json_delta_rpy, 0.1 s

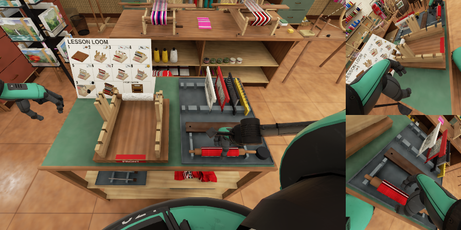R 271 -305 853, -23 12 -97, 90 -34 -26, 53, tips 15 12 124, 24 81 125, 7 81 125, -10 41 66, -21 39 60. L 543 255 1007, 0 0 -100, -32 95 0, 44, tips 15 -17 124, 24 -76 125, 6 -77 125, -10 -40 66, -21 -39 60. Base. Head -20 51. Camera 81 -27 1426, 58 -22 -79, -35 -94 1

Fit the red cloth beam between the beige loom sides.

{"right": {"position": {"x": -0.7, "y": 0.4, "z": -3.6}, "grip": 0.45}, "left": {"grip": 0.47}}
